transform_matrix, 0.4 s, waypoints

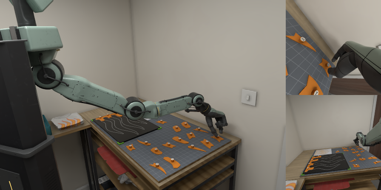R 589 -657 52, -16 -31 -94, 85 -53 3, 14, tips 20 33 149, 21 79 150, 8 52 89, -13 49 79. Base. Camera -531 -688 628, 88 38 -29, 38 -92 -7
matrix: 0.502 0.850 -0.158 0.589 0.794 -0.525 -0.307 -0.657 -0.344 0.028 -0.939 0.052; gripper: 0.014; thumb: 0.020 0.033 0.149; index: 0.021 0.079 0.150; middle: 0.008 0.052 0.089; ring: -0.013 0.049 0.079
base: 0.000 0.000 0.000

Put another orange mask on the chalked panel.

matrix: 0.501 0.851 -0.158 0.591 0.794 -0.525 -0.307 -0.654 -0.344 0.028 -0.939 0.038; gripper: 0.006; thumb: 0.020 0.038 0.148; index: 0.021 0.076 0.150; ring: -0.013 0.049 0.078
